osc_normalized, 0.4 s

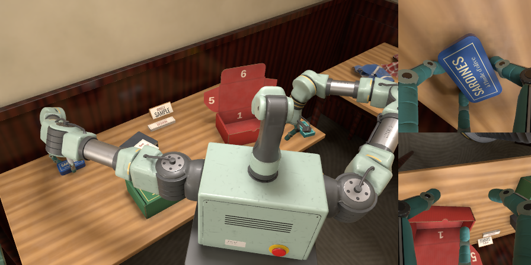R 451 -72 969, -3 29 -96, -18 94 29, 81, tips 0 -49 147, 42 24 147, -42 24 146. L 339 743 797, 0 0 -100, -74 -67 0, 67, tips 0 49 146, 31 -20 146, -33 -21 146. Base. Camera -488 68 1796, 73 12 -67, 16 -99 0

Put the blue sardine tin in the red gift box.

[-0.001, -0.003, 0.017, 0.000, 0.000, 0.000, -0.15, 0.000, 0.000, 0.000, 0.000, 0.000, 0.000, 0.000, 0.000, 0.000, 0.000, 0.000, 0.091, 0.000, 0.000, 0.000, 0.29, 0.000, -0.013, -0.001, 0.013, 0.022, 0.001, -0.010, 0.016, 0.001, 0.000, 0.000, 0.000]
